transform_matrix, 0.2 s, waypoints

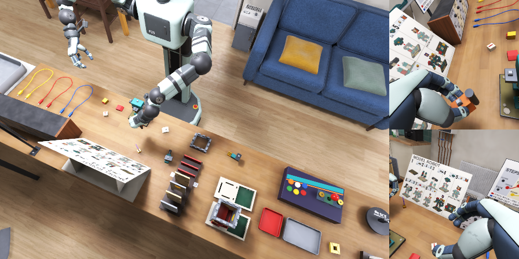R 451 -217 320, -1 58 -82, 100 0 -1, 45, tips 13 10 104, 20 68 105, 5 68 105, -8 34 55. L 569 108 169, -34 -9 -94, -69 70 18, 14, tips 12 -25 104, 19 -51 105, 4 -52 105, -8 -36 47. Base. Camera 964 521 1154, -43 -13 -89, -40 91 6
right matrix: 0.006 1.000 -0.011 0.451 0.816 0.001 0.578 -0.217 0.578 -0.012 -0.816 0.320; gripper: 0.045; thumb: 0.013 0.010 0.104; index: 0.020 0.068 0.105; middle: 0.005 0.068 0.105; ring: -0.008 0.034 0.055
left matrix: -0.641 -0.688 -0.339 0.569 -0.706 0.702 -0.089 0.108 0.299 0.183 -0.937 0.169; gripper: 0.014; thumb: 0.012 -0.025 0.104; index: 0.019 -0.051 0.105; middle: 0.004 -0.052 0.105; ring: -0.008 -0.036 0.047
base: 0.000 0.000 0.000

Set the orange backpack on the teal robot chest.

right matrix: 0.006 1.000 -0.011 0.451 0.816 0.001 0.578 -0.217 0.578 -0.012 -0.816 0.319; middle: 0.005 0.067 0.105
left matrix: -0.642 -0.688 -0.339 0.569 -0.706 0.702 -0.089 0.108 0.299 0.183 -0.937 0.170; gripper: 0.000; thumb: 0.014 -0.050 0.095; index: 0.017 -0.039 0.100; middle: 0.004 -0.039 0.099
